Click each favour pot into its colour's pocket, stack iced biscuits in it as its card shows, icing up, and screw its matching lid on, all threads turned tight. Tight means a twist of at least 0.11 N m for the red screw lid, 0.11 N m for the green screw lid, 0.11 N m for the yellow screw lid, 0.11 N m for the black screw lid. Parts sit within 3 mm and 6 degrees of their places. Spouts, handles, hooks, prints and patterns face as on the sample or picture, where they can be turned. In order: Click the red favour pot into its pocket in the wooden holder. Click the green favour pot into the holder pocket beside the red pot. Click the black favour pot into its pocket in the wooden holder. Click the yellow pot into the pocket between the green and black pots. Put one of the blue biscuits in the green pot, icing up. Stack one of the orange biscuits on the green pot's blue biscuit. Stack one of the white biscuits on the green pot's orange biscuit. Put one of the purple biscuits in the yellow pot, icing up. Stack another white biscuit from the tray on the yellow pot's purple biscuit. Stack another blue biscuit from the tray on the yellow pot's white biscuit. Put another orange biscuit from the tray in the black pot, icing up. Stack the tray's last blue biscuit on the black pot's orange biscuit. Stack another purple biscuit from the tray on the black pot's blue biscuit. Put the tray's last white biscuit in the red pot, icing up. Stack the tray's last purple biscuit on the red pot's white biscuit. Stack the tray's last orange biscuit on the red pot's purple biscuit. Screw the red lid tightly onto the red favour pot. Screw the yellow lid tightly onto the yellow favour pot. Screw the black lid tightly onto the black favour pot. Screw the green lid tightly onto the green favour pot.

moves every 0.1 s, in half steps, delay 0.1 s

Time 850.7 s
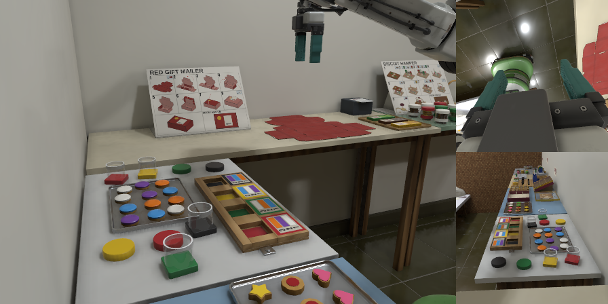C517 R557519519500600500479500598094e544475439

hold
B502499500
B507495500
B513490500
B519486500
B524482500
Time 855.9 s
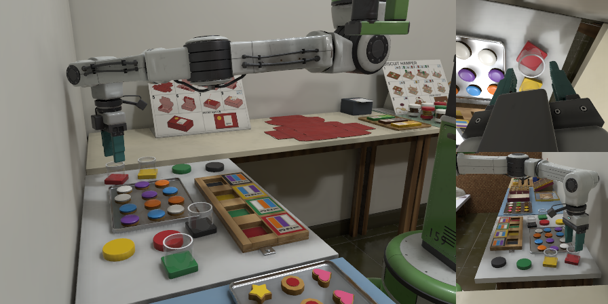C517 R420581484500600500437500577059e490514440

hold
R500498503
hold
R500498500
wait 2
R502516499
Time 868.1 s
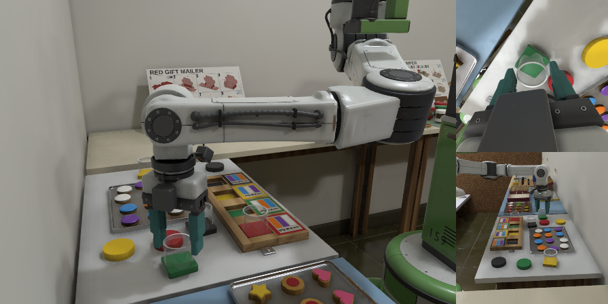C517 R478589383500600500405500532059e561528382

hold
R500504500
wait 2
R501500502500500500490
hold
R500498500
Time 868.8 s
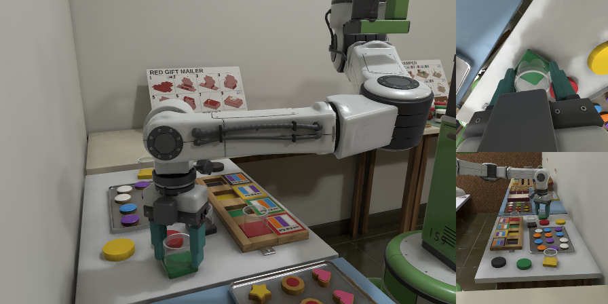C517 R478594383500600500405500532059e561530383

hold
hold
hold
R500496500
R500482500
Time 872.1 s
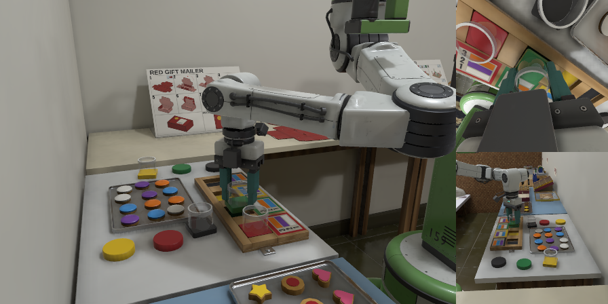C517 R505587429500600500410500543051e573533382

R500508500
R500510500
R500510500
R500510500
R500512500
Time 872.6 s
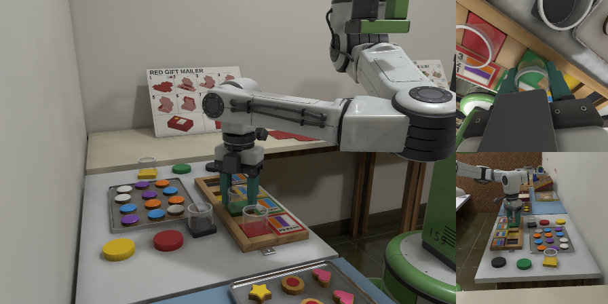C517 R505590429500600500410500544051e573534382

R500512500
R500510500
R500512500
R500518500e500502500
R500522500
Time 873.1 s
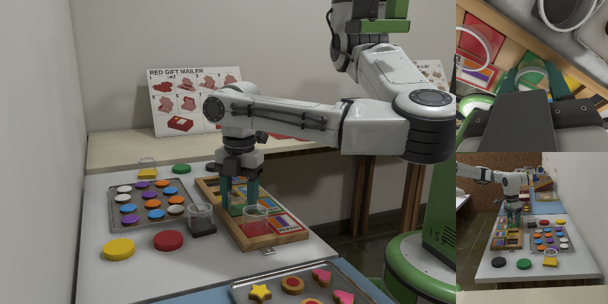C517 R505592429500600500410500543051e574535383

R501524502
R501524502
R501530502
R500500500
hold
hold
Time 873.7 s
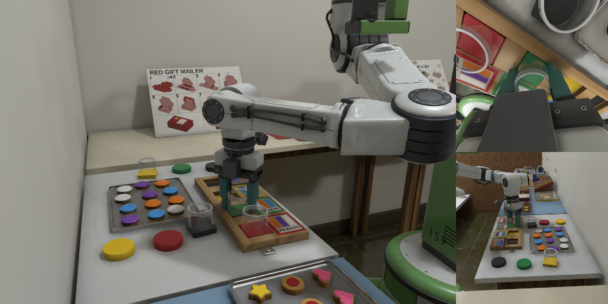C517 R505593429500600500410500543051e574535383

hold
hold
hold
R501498502
hold
hold
R501498502500500500508
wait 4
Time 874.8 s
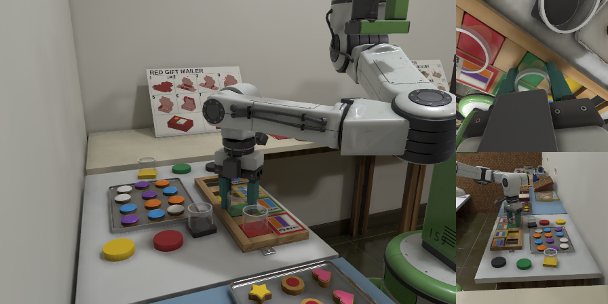C517 R505593429500600500410500543057e574535383

R500498500
R500490500
R500474500
R500460500
R499454498
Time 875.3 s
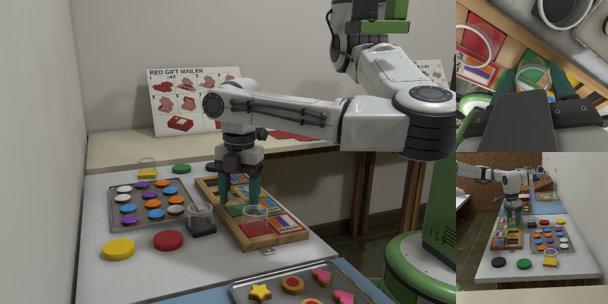C517 R505589429500600500410500543059e573534382

R495456496
R488462491500498500500
R480472487500494500500e485476497
R475480484500494500500
R467490477500494500500
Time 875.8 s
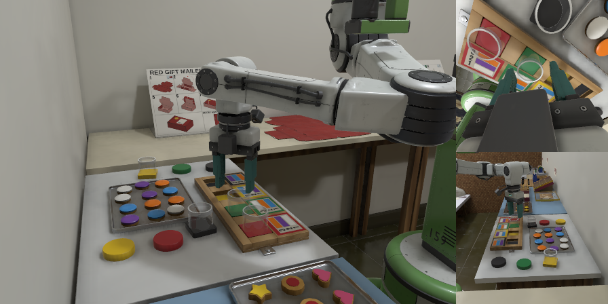C517 R502579427500600500409500541059e571528381

R462496474500494500500
R456502469500492500500
R446508463500492500500
R446510463500492500500
R457506470498492501500
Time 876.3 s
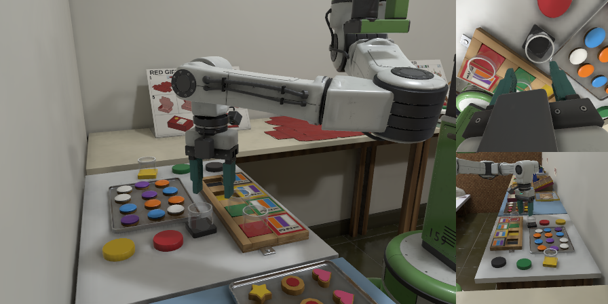C517 R490579418501600500406500535059e564527382

R474504480
R488502491
hold
hold
hold
R501516502e500500500
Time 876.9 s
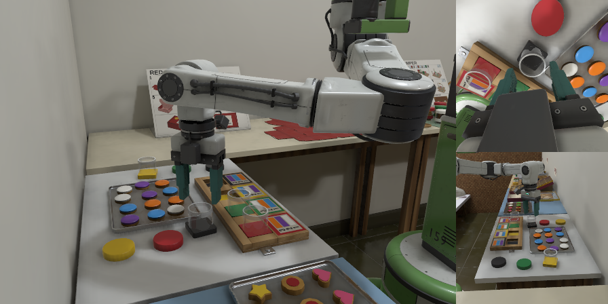C517 R485580415500600500405500532059e561527382

R501534502
R500548500
R500552500
R501544502
R501530502
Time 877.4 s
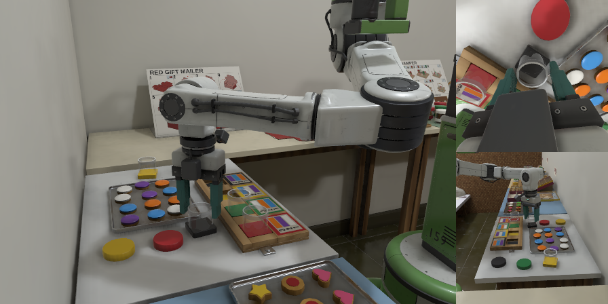C517 R485589415500600500405500532059e561532383

R500516500
hold
hold
hold
R500498500500500500489
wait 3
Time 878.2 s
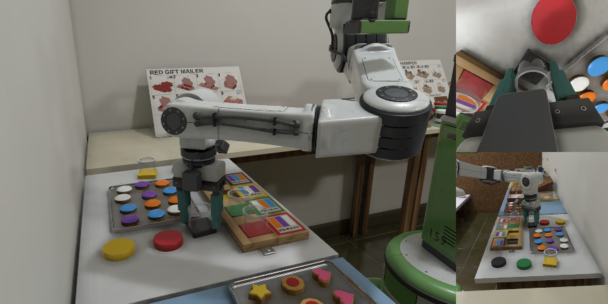C517 R485594415500600500405500532059e562534384

hold
hold
R501490502
R501474502
R500458503
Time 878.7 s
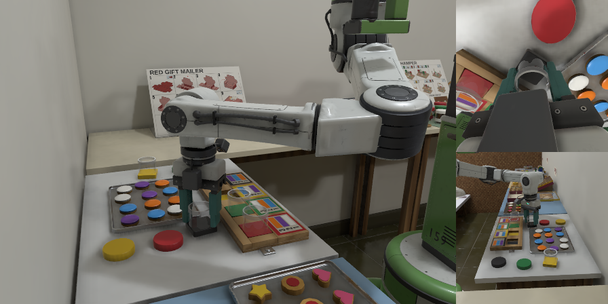C517 R485592415500600500405500532051e562534384

R499448506e492468493
R501450514e492468493
R502458526
R503472540502502499500
R506486556502504499500
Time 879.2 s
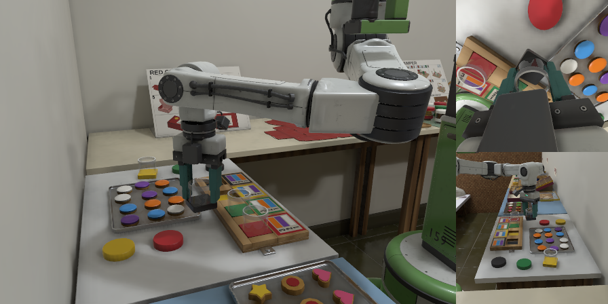C517 R485580419500600500405500532051e560527382

R507496571500504500500
R509502587500506500500e459506512
R509508597500506500500e449508516
R511510603500506500500e441514522
R511510605500506500500e434518528
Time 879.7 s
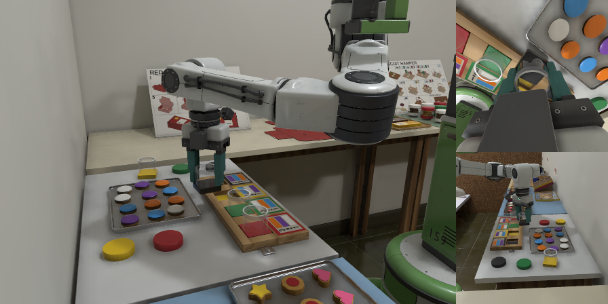C517 R487581441500600500407500537051e550528385

R511508605502506499500e428518535
R510510598502506499500e431518538
R510514588500506500500e436520542
R507518568501504502500e454516533
R505522542501504502500e474516522
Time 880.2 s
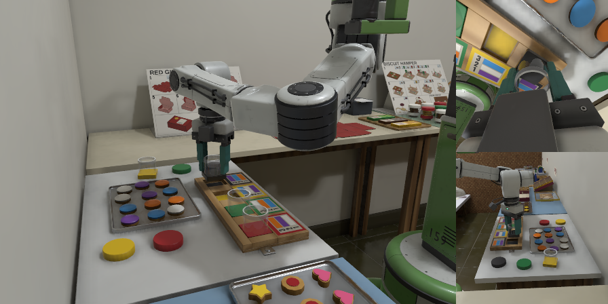C517 R490584467500600500409500542051e532533394

R502520519
R500510507
hold
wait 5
R499502498
R498506497
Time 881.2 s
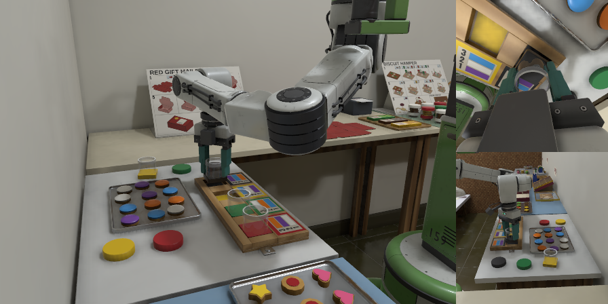C517 R490587471500600500410500543051e528536397

R500508497
R502510499
R500510500
R500510500
R500510500
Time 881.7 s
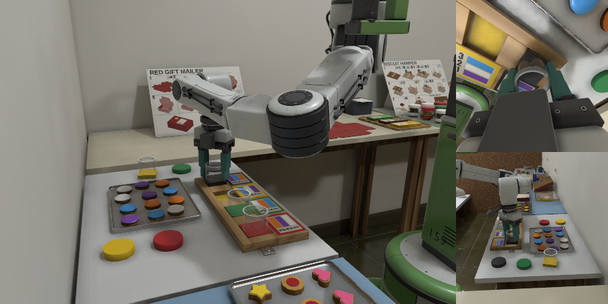C517 R490590470500600500410500543051e529537397

R500514500
R500512500
R500510500
R500512500
R500518500
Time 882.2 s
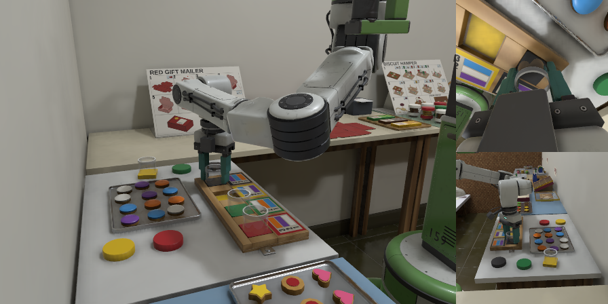C517 R490592470500600500410500543051e530539398

R500522500
R500524500
R502528499
R502530499500498500500
R500500500500500500500
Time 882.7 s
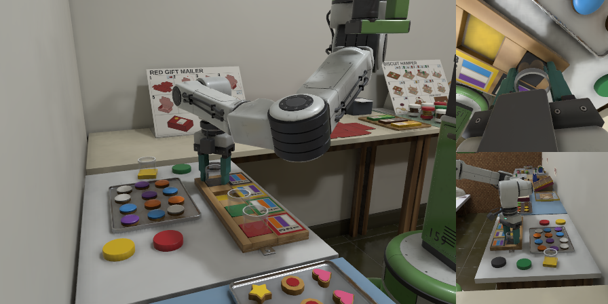C517 R490593470500600500410500543051e530539398

hold
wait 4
R502498499500498500500
hold
hold
R500496500
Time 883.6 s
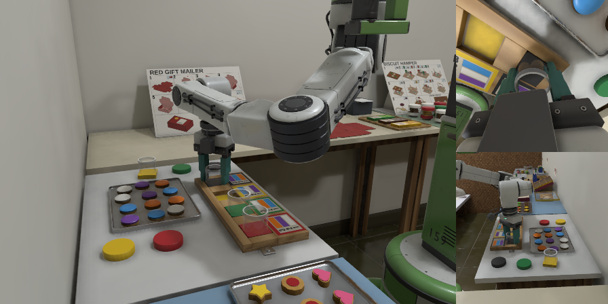C517 R490593470500600500410500543051e530540398

hold
hold
R500500500500500500500
hold
hold
hold
R500500500500500500508
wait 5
R500492500
R502474499
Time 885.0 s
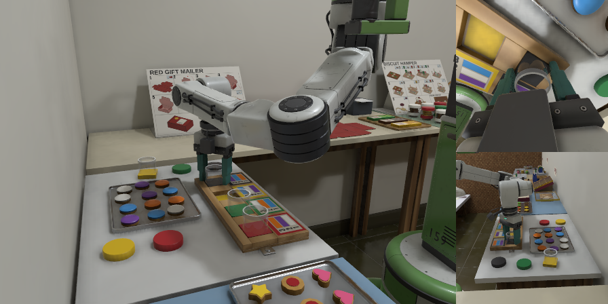C517 R490593470500600500410500543059e530540398

R500456500
R498444501e485466497
R495444504e478444497
R488452507500504500500e473436501
R474462512500506500500
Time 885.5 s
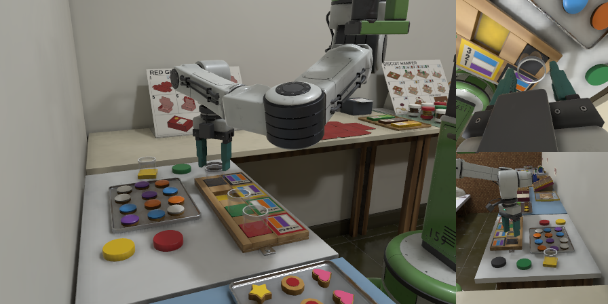C517 R490582470500600500410500543059e527532397

R462476519500506500500
R450488523500506500500
R435498530500508500500
R421504535500510500500
R413508542500512500500e442490555
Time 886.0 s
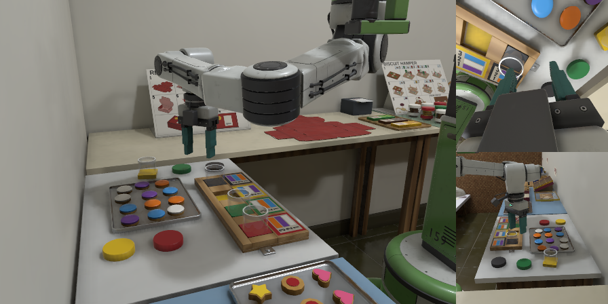C517 R478576476500600500413500549059e516525403

R409510542498512501500e442488560
R406510545500512503500e444492566
R407510544501512502500e448492567
R411510541501512502500
R421508535500512503500
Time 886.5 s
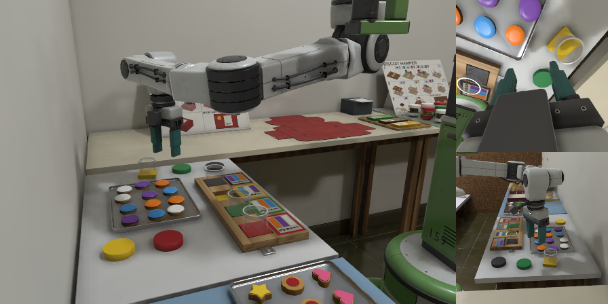C517 R454578487501600500418501558059e501523420

R442506527498508501500
R465502517500504500500
R485500507501502502500
R496500501
hold
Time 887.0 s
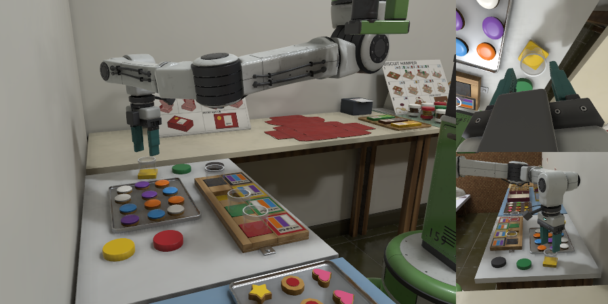C517 R440580493501600500422501563059e494522431

hold
hold
R501516502
R501536504
R500550503500502500500
R500552500
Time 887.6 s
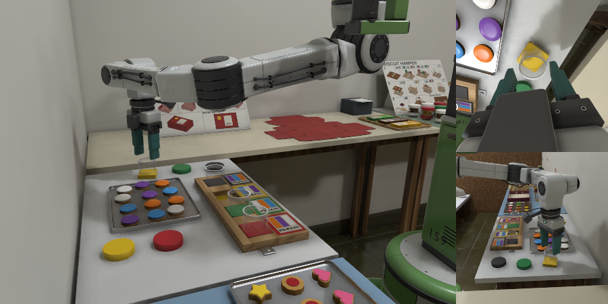C517 R440584493500600500422500563059e495525431

R500544500e502518503
R500530500
R500514500
hold
hold
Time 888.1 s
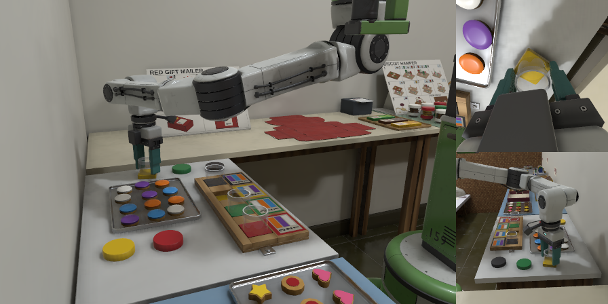C517 R440593493500600500423500564059e495529432

hold
R500500500500500500490
hold
hold
hold
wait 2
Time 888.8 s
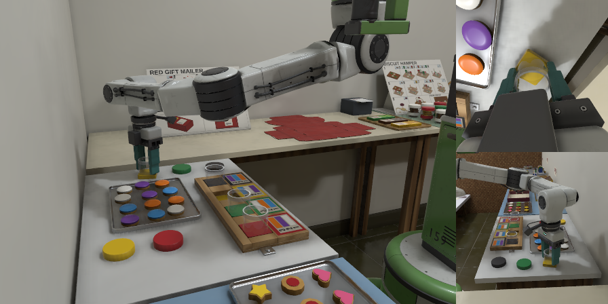C517 R440594493500600500423500564051e495530432

R502490499
R503474498500500500497
R517464487500498500500
R540464469500496500500
R559468455500494500500e534486436
R571468445500492500500
